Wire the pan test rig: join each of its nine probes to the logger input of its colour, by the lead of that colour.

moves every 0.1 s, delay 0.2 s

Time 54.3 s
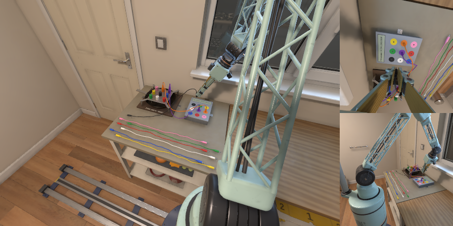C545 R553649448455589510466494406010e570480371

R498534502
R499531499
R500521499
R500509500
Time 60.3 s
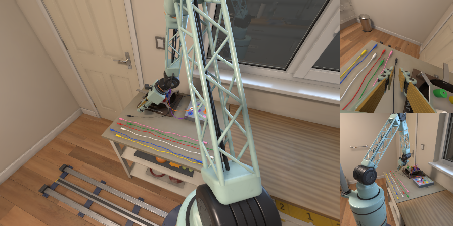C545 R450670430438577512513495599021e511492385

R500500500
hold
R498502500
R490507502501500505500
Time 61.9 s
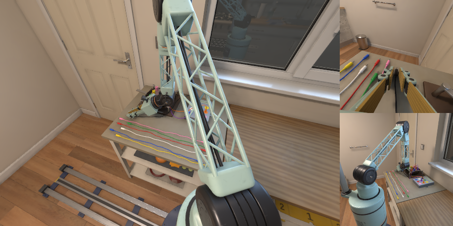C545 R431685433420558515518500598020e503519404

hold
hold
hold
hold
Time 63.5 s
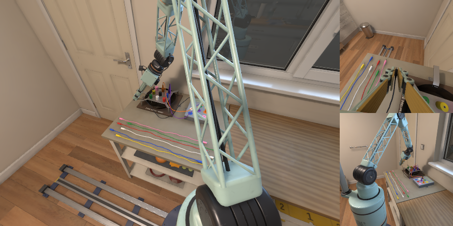C545 R445652446443582498518515597010e510488381

R526473523493499485500
R526475523493499482500
R526480524494499478500
R525484524495500474500
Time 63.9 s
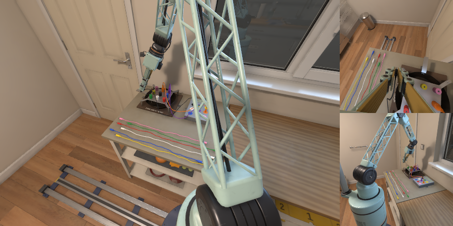C545 R457639455460591488521522595010e512485379

R524490525496500469500
R522496525497500466500
R521503524498499463500
R520508523499499462500
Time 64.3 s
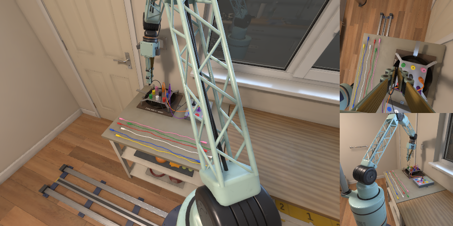C545 R468633466495598480529520594010e505491383

R517515520500499465500
R514522516500499471500
R510530510500498479500
R504535504500498488500
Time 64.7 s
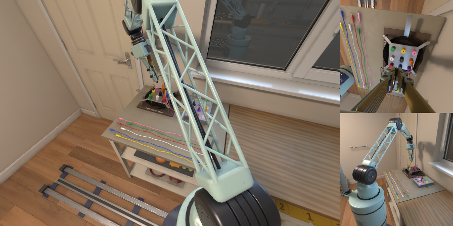C545 R476636475540589478536507593010e487511393

R501534500
R500530499
R500521499
hold
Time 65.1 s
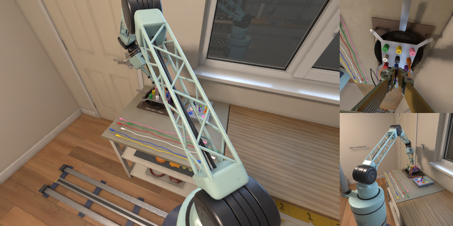C545 R478650477554581478535501593010e478527400

hold
hold
hold
hold
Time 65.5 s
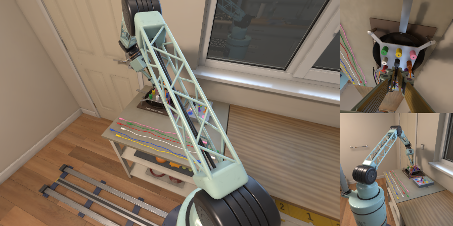C545 R478653477554582479535501594010e477529401

hold
hold
R500501500
R500503499
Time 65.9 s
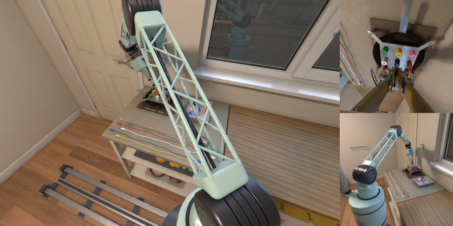C545 R478654477553582479535501594010e477529401

R500505499
R500506500
R500506500
R500505500
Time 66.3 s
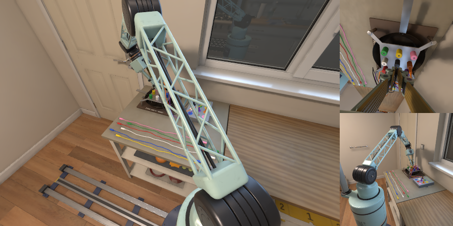C545 R478655477553582479535501594010e477529401

R500505500
R500507500
R500509500
R500510500
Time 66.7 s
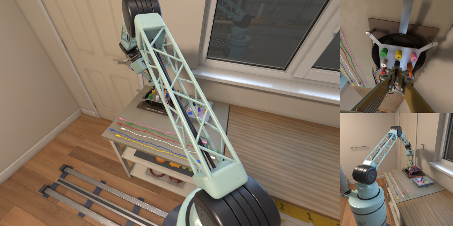C545 R478657477554582479535501594010e477531402

R500510500
R500512500
R500513500
hold
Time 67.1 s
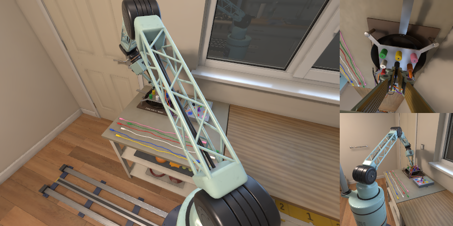C545 R478659477554581478535501594010e476533402

hold
R501504499
R501500499
R501499499
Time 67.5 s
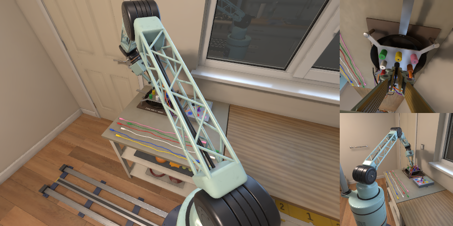C545 R478660477555581478535501594010e476534403

hold
hold
R500499500500501499510
hold
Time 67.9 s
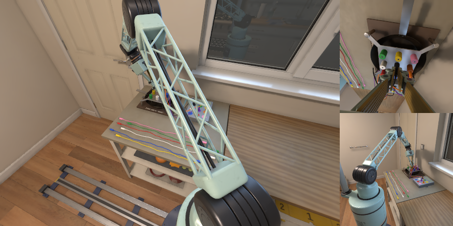C545 R478660477553582479535501594010e477531402

hold
hold
R499494500
R496481501
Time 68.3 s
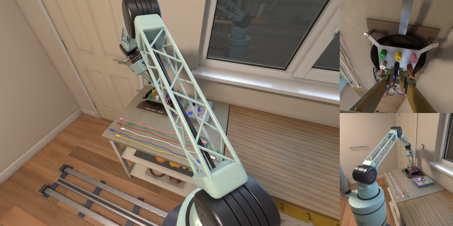C545 R478659477554582479536501593020e477532402

R491464501500500502500
R485451498500500505500
R483455491501501511500
R482474481502502518500
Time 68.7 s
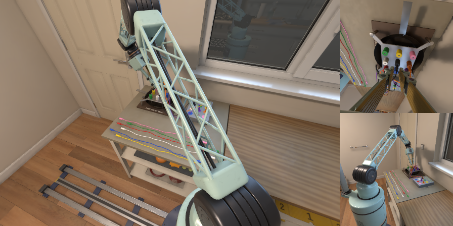C545 R475649477552583479536501593020e477528400

R482488475503502522500
R480495471504503525500
R478500466504503529500
R478505464504503531500
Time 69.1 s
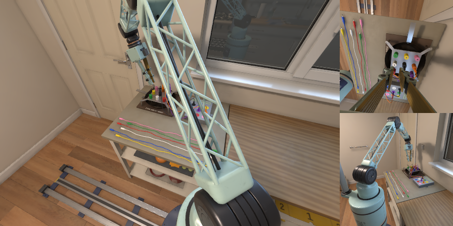C545 R467638469529594482536506593020e484508389

R478510463505503529500
R478515464506503526500
R479518466506503523500
R482518471506502519500
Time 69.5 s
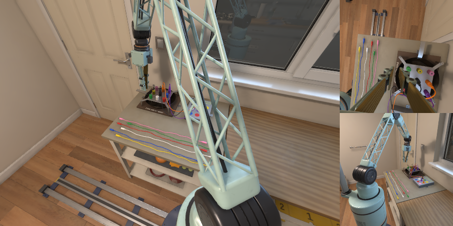C545 R457641453491599490535512593020e497487376

R484519474506502515500
R486519477505502512500
R488518480504501510500
R489517482504501509500
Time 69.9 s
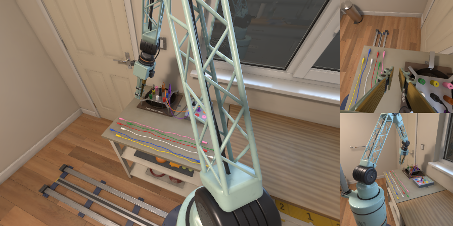C545 R449649441467594501535511593020e503479369

R490516483504501508500
R491515484504501507500
R491515485504501507500
R490515485504501506500
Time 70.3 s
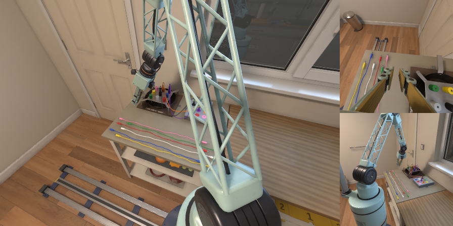C545 R444656434456589508535508593020e503479369

R491516485504501505500
R491516485504501505500
R490515485504501506500
R489517484505500506500
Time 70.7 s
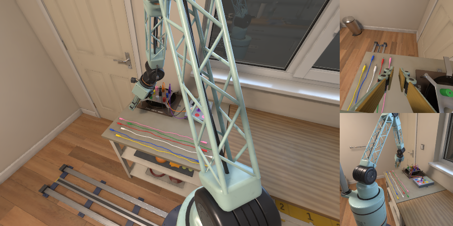C545 R440662427449585515536505593020e500482371

R488518484505500506500
R490516486504501506500
R493513489503501504500
R496507494502500502500
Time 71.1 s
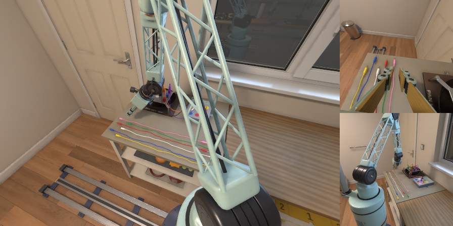C545 R435669420443579521537501593020e495487375

hold
hold
hold
R490506504502499505500
